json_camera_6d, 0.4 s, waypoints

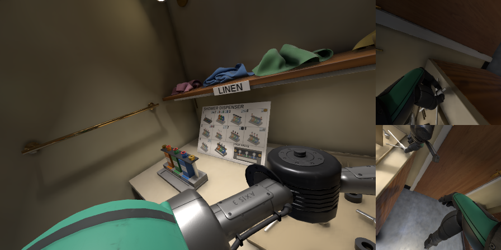R 451 268 -94, 27 92 27, 88 -35 33, 96, tips 15 -12 123, 21 106 124, 4 106 125, -13 107 122, -28 104 102. L 583 192 249, 3 74 67, -86 36 -36, 1, tips 15 -35 124, 16 -58 126, 6 -44 66, -10 -41 58, -21 -41 53. Base. Head 67 9. Camera 438, -27 -92 -27
{"right": {"position": [0.451, 0.268, -0.094], "rotation": [-0.399, -0.150, 0.905, 0.876, -0.354, 0.328], "gripper": 0.096, "thumb": [0.015, -0.012, 0.123], "index": [0.021, 0.106, 0.124], "middle": [0.004, 0.106, 0.125], "ring": [-0.013, 0.107, 0.122], "little": [-0.028, 0.104, 0.102]}, "left": {"position": [0.583, 0.192, 0.249], "rotation": [0.511, 0.564, -0.648, -0.859, 0.359, -0.365], "gripper": 0.001, "thumb": [0.015, -0.035, 0.124], "index": [0.016, -0.058, 0.126], "middle": [0.006, -0.044, 0.066], "ring": [-0.010, -0.041, 0.058], "little": [-0.021, -0.041, 0.053]}, "base": [0.000, 0.000, 0.000], "head": [1.169, 0.166]}

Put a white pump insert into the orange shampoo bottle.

{"right": {"position": [0.450, 0.268, -0.094], "rotation": [-0.399, -0.149, 0.905, 0.876, -0.355, 0.328], "gripper": 0.096, "thumb": [0.015, -0.012, 0.123], "index": [0.021, 0.106, 0.124], "middle": [0.004, 0.106, 0.125], "ring": [-0.013, 0.107, 0.122], "little": [-0.028, 0.104, 0.102]}, "left": {"position": [0.503, 0.114, 0.270], "rotation": [0.577, 0.407, -0.708, -0.813, 0.367, -0.451], "gripper": 0.000, "thumb": [0.016, -0.042, 0.122], "index": [0.017, -0.051, 0.123], "middle": [0.006, -0.045, 0.064], "ring": [-0.010, -0.043, 0.058], "little": [-0.021, -0.041, 0.053]}, "base": [0.000, 0.000, 0.000], "head": [1.168, 0.166]}
